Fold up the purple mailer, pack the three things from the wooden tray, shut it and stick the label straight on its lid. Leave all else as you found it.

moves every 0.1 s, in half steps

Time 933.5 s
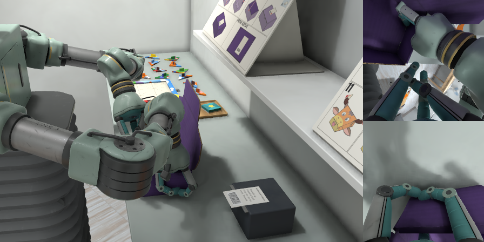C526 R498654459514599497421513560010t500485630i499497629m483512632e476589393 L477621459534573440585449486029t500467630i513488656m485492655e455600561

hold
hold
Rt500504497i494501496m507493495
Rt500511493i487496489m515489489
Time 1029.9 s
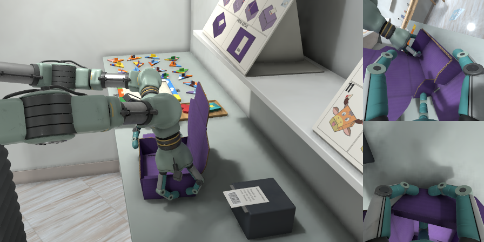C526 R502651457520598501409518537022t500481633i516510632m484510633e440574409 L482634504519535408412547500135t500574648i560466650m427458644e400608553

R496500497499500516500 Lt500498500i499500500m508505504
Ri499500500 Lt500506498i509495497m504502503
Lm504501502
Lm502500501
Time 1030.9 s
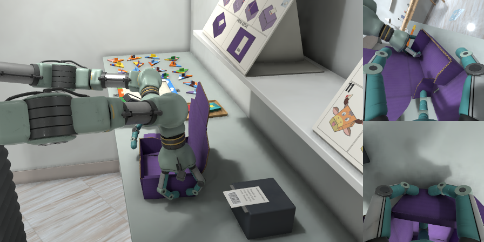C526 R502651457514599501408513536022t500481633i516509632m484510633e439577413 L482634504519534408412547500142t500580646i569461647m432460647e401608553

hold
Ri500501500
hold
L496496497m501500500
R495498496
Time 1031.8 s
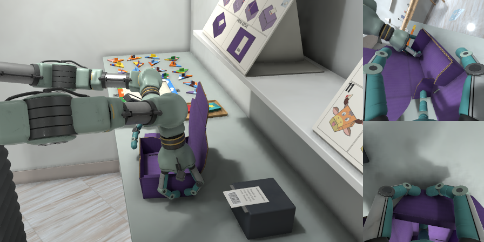C526 R501652457514599501408513536016t500485633i512507633m484510633e439577413 L483634505519534408412547500142t500580646i569461647m432460646e401608552

R496498493t500505499i495498500 Lm499500500
Rt500505499i495498500
Rt500505499i495497500
R495498496t500505500i500500499
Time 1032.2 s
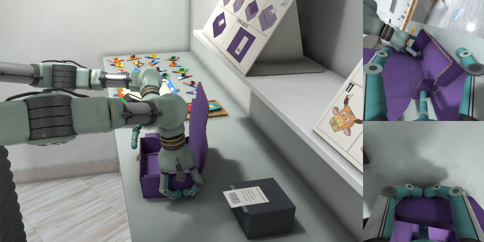C526 R501652457514599501408513536010t500490633i508504633m483510633e439577413 L483634505519534408412547500142t500580646i569461647m431460646e401608552

Rt500505500m501500500
Rt500506499
Rt500502497i496498498m503498498
Rt500503496i492496496m506496496
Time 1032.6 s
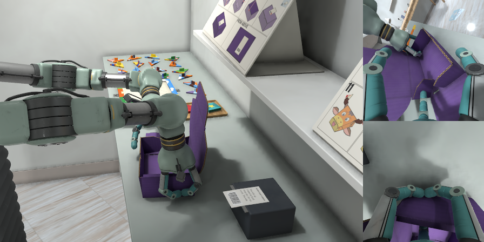C526 R501652456514599501408513536008t500493633i508504632m484510633e439577412 L483634505519534408412547500142t500580646i569461647m431460646e401608552

Rt500505495i490494494m510494494
Rt500504496i494496496m507495496 Lm501501501
Rt500504497i495497497m506496497
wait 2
R494496496
Lm501500500
hold
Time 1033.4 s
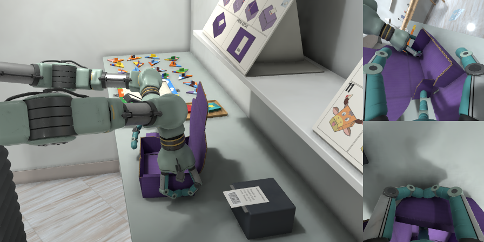C526 R501652456514599501408513536006t500492632i506503631m485509632e439577412 L483634505519534408412547500142t500580646i569461647m431461647e401608552

hold
L495496512t500501500i502499500m499499500
Rt500507495i491496494m509495494 L493496526t500510496i509495495m491494495
R495496496t500510492i487493489m514492490 L493496539t500519490i516491490m482489489
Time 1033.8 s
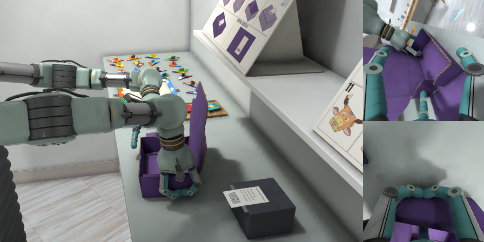C526 R501652456514599501408513536006t500492632i506503631m485509632e439577412 L482634506518534408412547500142t500582646i571459646m429459646e401607552

L492496542t500519488i516491488m483490488
R494496496500498500500
L494494510m496498496
R492496497 L494494496t500501499
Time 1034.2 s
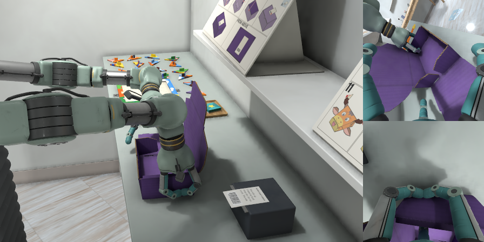C526 R501652456514599501408513536005t500493632i506503631m485509632e439576412 L482634511519534408412547500142t500601634i586451635m413450635e401605553

R492496497500498500500 L495494491
R492496497500496500500 L495494489
L496494488
R492496497 L496494488
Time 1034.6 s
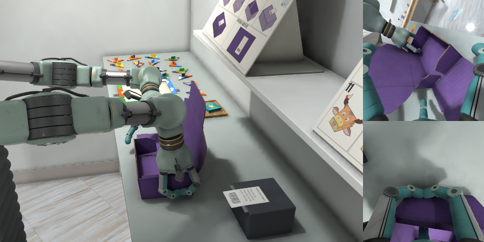C526 R500652456514599500407513534005t500493632i506503631m485509632e439576411 L482633511518534408412547500142t500601634i587450634m413450635e401606553

R492496497500496500500 L496494488
L496494488
R493496499 L495494489
hold
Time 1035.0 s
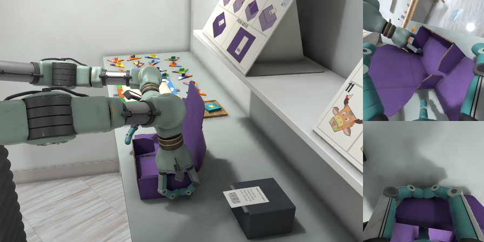C526 R500652456514599501406513533005t500493632i506503631m485509632e439576411 L482633509518534408412547500142t500601634i587450634m413450635e401606553

R495496498 L495494494
hold
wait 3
R494498496 L495496496
R491498496 L493496495 B502501500
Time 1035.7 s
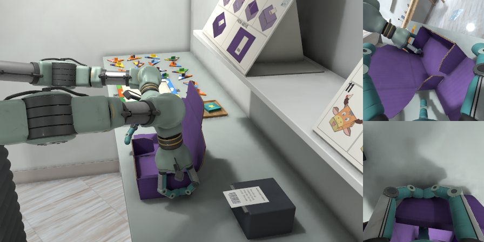C526 R500652457514599501406513533005t500493632i506503631m485509632e439576411 L482633509518534408412547500142t500601634i587450634m413450635e400606554

R489496492 L489498492 B504501500
R487496493 L487498491 B505501500
R484498490 L484500490 B506502500
R478498489 L478496489 B507503500
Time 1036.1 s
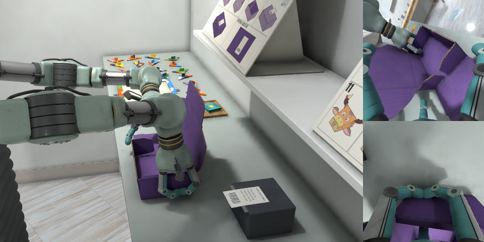C526 R500652457514599501406513533005t500493632i506503631m485509632e441574409 L482633509518534408412547500142t500601634i587450634m413450635e401607556

R476496488 L475496490 B509503500
R473498487 L473496487 B510503500
R472496485 L471496483 B511503500
R470498481 L469496482 B512504500
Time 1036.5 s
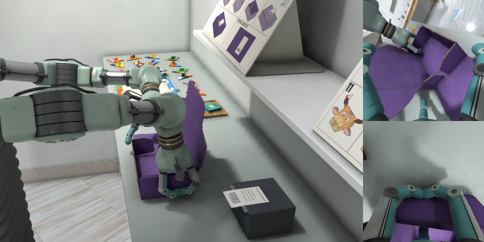C526 R500652457514599501406513533005t500493632i506503631m485509632e446572407 L482633509519534408412547500142t500601634i587450634m413450635e400609561

R466496481 L466496481 B513504500
R463498481 L464496482 B514505500
R461498482 L461498482 B514505500
R460496480 L460496480 B515505500
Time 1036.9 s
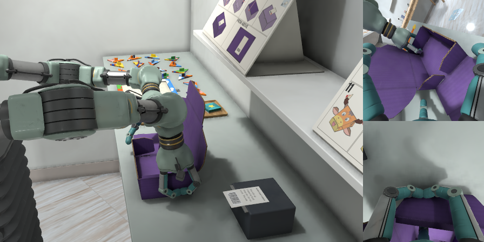C526 R500652457514599501406513533005t500493632i506503631m485509632e451569404 L483633509519535408412547500142t500601634i587450634m413450635e401611567

R458496479 L458496479 B516505500
R457496477 L457496477 B516505500
R457498477 L457498477 B517505500
R455496478 L455498478 B517505500
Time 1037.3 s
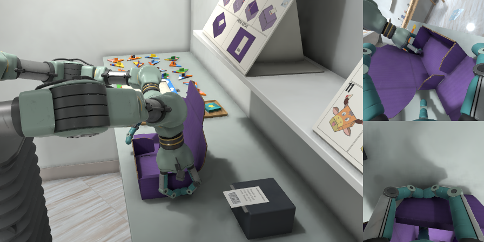C526 R500652457514599501406513533005t500493632i506503631m485509632e457566401 L483633509519535408412547500142t500601634i587450634m413450635e401613574

R453496479 L455496478 B517506500
R455498478 L455496478 B517506500
R455496478 L453496479 B517506500
R455498478 L455496478 B517505500
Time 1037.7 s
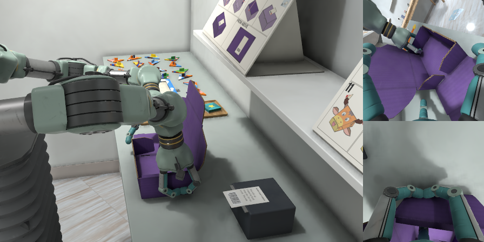C526 R500651458514599501406513533005t500493632i506503631m485509632e464563399 L482633510519534408412547500142t500601634i587450634m413450635e403614580

R457498477 L457498477 B516505500
R457498477 L457496477 B516505500
R460496478 L458498479 B516505500
R459496481 L459496481 B515505500
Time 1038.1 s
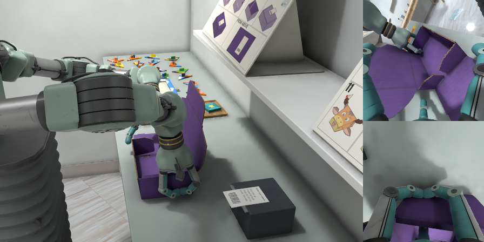C526 R500652457514599501406513533005t500493632i506503631m485509632e469562398 L482633510519535408412547500142t500601634i587450634m413450635e404615586

R461498482 L463498481 B514505500
R463498481 L463496481 B513505500
R464496482 L466496481 B513504500
R469498484 L469496482 B511503500
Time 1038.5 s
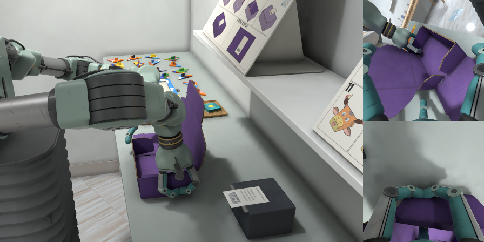C526 R500652458514599501406513533005t500493632i506503631m485509632e474560397 L482633510519534408412547500142t500601634i587450634m413450635e405615590

R472498485 L472498485 B510503500
R475498486 L475496486 B509503500
R476496488 L477496489 B508503500
R481496489 L481498489 B507502500
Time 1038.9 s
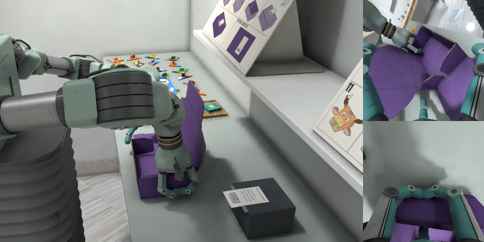C526 R500652457514599501406513533005t500493632i506503631m485509632e477559396 L482633510519534408412547500142t500601634i587450634m413450635e407615593

R484496490 L484498490 B505502500
R487496493 L487498491 B504501500
R490498494
hold
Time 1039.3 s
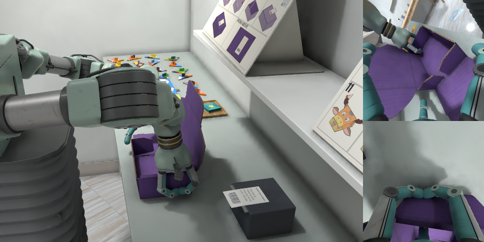C526 R499651457514599501406513533005t500493632i506503631m485509632e478559396 L481633509519534408412547500142t500601634i587450634m413450635e407615594

L495496496
L496496497
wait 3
Rt500507495i491495492m510494493
Rt500505497i493497495m507495495
Rt500503498i495498497m505496497
Ri496499497m504497497
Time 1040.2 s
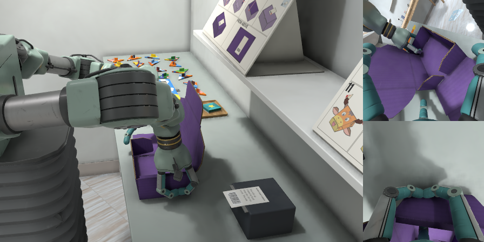C526 R499652457514599501406513533006t500492632i506503632m484509632e478559396 L481633509519534408412547500142t500601634i587450634m413450635e407615594

Rt500502499i497499498m503498498
Rt500501499i498500499
Rm502498499
Ri498500499m502499499
hold
R499498498
R502498499
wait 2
Ri499500499
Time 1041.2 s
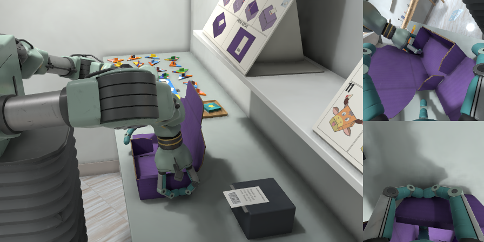C526 R499652457514599501406513533007t500492632i507503632m484510632e478559396 L481633509519534408412547500142t500601634i587450634m413450635e407615594

Rt500501499
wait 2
L498498487
L499500476500502500500
L501500462
L502500456
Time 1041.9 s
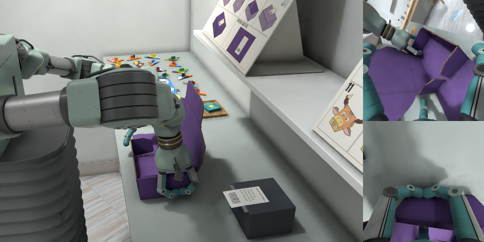C526 R499652457514599501406513533007t500492632i507503631m484510632e478559396 L481633506518534408412547500142t500601634i587450634m413450635e408616593

L504500455
L504500460
L502500472
hold
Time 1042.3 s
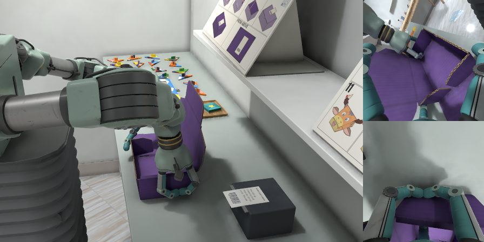C526 R499652457514599501406513533007t500492632i507503631m484510632e478559396 L482634500518534408412547501142t500601634i587450634m413450635e411617591

L499498494
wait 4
L501498497
hold
hold
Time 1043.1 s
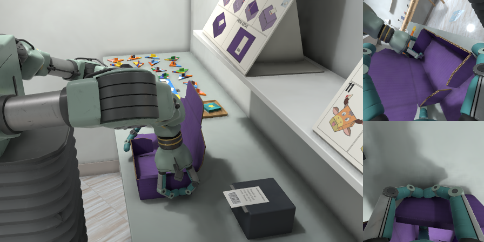C526 R499652457514599501406513533007t500492632i507503631m484510632e478559396 L482634500518534408412547501142t500601634i587450634m413450635e412618591

L499498498
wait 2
Lt500491507i492504507m507504506
Lt500488509i489506509m510506508
Lt500488508m511506508
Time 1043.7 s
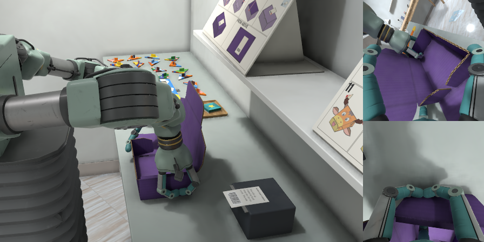C526 R499652457514599501406513533007t500491632i507503632m484510632e478559396 L482634500518534408412547501142t500595639i580454641m418452638e412618591

R497498499 Lt500501498i489506507m499500499
Rm501499499 Lt500497501i497502502m504503503
Lt500492503i491505503m512508506
Lt500484508i484509505m522513510
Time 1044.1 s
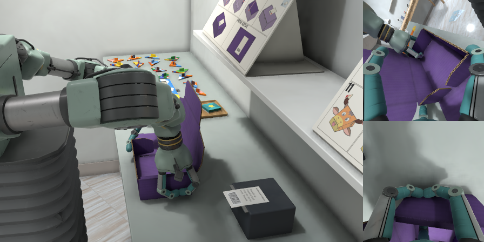C526 R499652457514599501406513533007t500491632i507503632m484509632e478559396 L483634500518535408412547501142t500592640i571459646m421454640e412617591

Lt500483507i483510505m522513509
Lt500483507i484509505m519512508
Lt500480508i485509505m520514509
Lt500480507i488507503m519515508
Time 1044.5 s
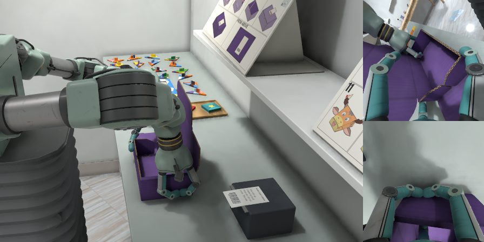C526 R500652456514599501407513533007t500491633i507502631m484509632e478559395 L482634501518535408411546500136t500585644i551471652m429456644e412617591

Lt500482507i493504502m518515508
Lt500485505i501499500m514515507
Lt500489504i509495499m509514506
Lt501491504i513493498m505512505
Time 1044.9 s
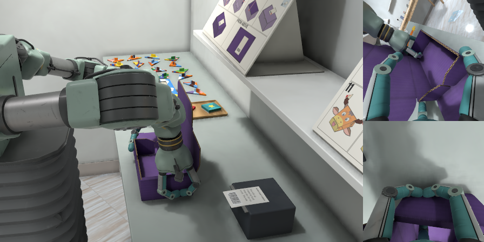C526 R500652456514599501407513533008t500490633i507502631m484509632e478559395 L482634501517535408411546501138t500586644i552470652m428454644e412617591

Lt501491504i511494498m505512505
Lt501491504i507496498m505511504
Lt501489504i502499499m508511505
Lt501487505i498501500m511511506
Lt501486505i496502501m512512506
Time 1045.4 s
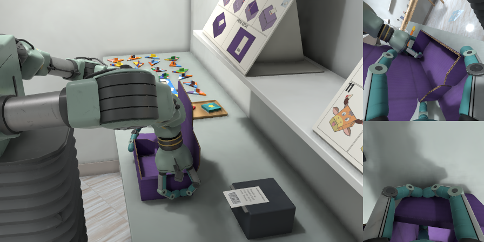C526 R500652456514599501407513533008t500490633i507502631m484509632e478559395 L482634501518535408412547501142t500587644i560466651m425456644e412617591

Lt501486505
Lt501487505
Lt501487505
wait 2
Rt500507496i493499497m506496497
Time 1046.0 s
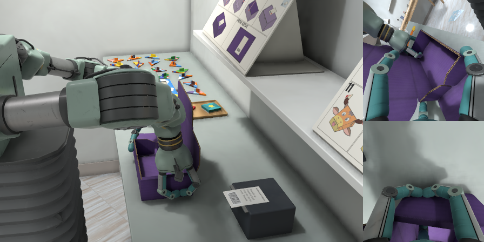C526 R500652456514599501407513533008t500490633i507502631m484509632e478559395 L482634501518535408412547501142t500587644i556468651m426456644e412617591

Rt500512491i487495490m513493491
Rt500517486i481492483m518489485
hold
Ri481491483
Rt500516487m518489486
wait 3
Lt501493503m505506503
Lt500499500m500500501
Lt500501499i501499500m499499499
Lt500502499i503498500m499499499
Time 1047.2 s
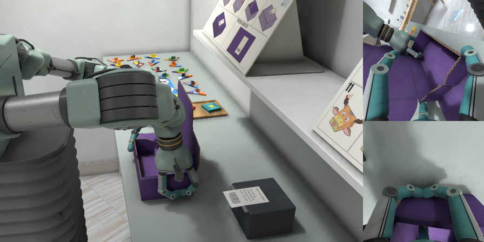C526 R500652456514599501407513533005t500491632i506501632m485508631e478559396 L482634501518535408412547501142t500589643i557467651m423454643e412617591

Lt500503499i504498499m499499498
Lt500506496i513493494m494497495
Lt500512490i523487487m485493488
Rt500515488i483492484m517490487 Lt500520481i531482481m483491487
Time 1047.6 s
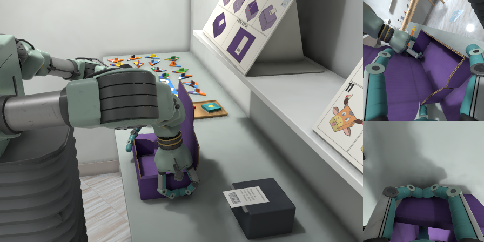C526 R499652457514599501406513533005t500492632i506501632m485509632e478559396 L482634500518535408412547501142t500597638i569461647m417451638e412617591

Rt500512491i487494488m513492491 Lt500514487i526485483m487493491
Lt500506494
Lt500503498i507496494
Rt500511492 Lm501501500
